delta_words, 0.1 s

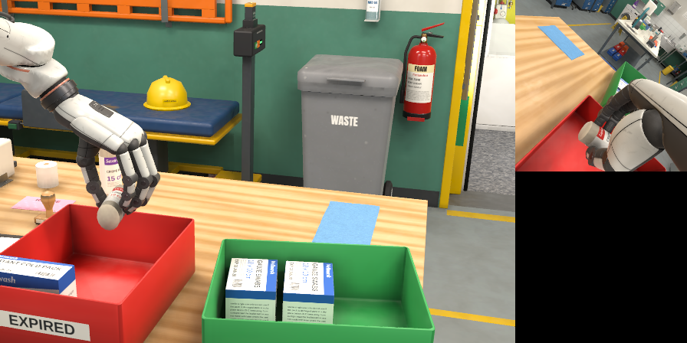R -238 449 1111, 1 100 -1, 100 -1 -4, 34, tips 22 38 176, 30 93 177, 6 94 177, -18 93 172, -39 92 155. Camera 615, 1 34 94, 100 -2 0

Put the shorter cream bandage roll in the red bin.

R down 38 tipleft 1 close 15t500508498i500496500m500498499r500499500l500500500
